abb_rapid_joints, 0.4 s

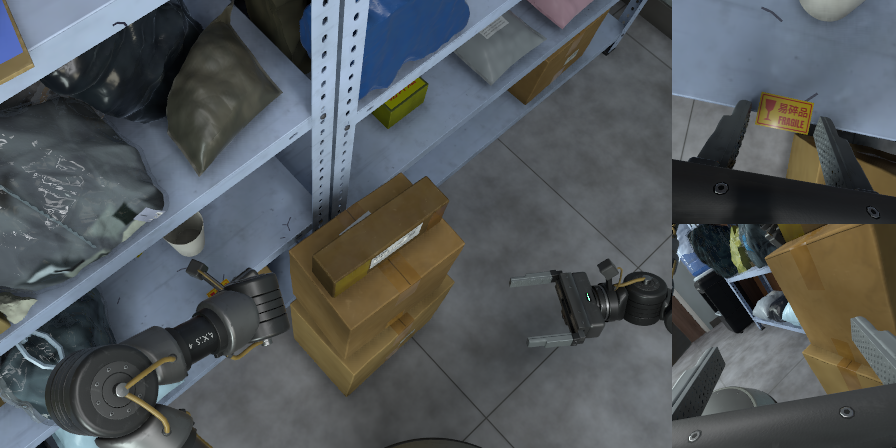R joints 46 36 -31 106 -60 33 -109, 476 -80 540, -16 98 -7, 96 14 -26, 110. L joints -33 135 28 129 -66 -6 22, 471 456 519, 33 33 -88, 71 -70 1, 56. Torso joints 183. Camera 152 269 1646, 39 0 -92, 7 -100 3
T_ROB_R: MoveAbsJ [46.4,36.1,-31.3,105.7,-60.3,32.9,-108.8], vmax, fine, tool0;
T_ROB_R: g_MoveTo 110.0;
T_ROB_L: MoveAbsJ [-32.7,135.3,27.6,128.6,-66.1,-5.9,22.5], vmax, fine, tool0;
T_ROB_L: g_MoveTo 55.6;
Set_torso [183.1];

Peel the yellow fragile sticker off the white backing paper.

T_ROB_L: MoveAbsJ [-32.7,135.3,27.6,128.5,-66.1,-5.9,22.5], vmax, fine, tool0;
T_ROB_L: g_MoveTo 50.6;
